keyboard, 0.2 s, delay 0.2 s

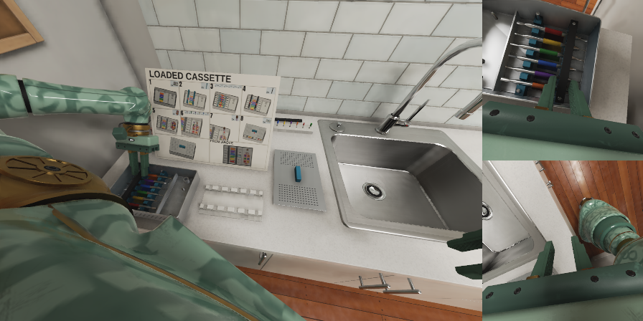R 357 296 45, 0 100 0, -41 0 -91, 30. L -328 423 307, -10 82 -57, -99 0 17, 23. Base. Head 34 50. Camera 465, 0 77 64, 100 0 0

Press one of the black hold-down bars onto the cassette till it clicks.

L> a3 r5 s20 i7 l1
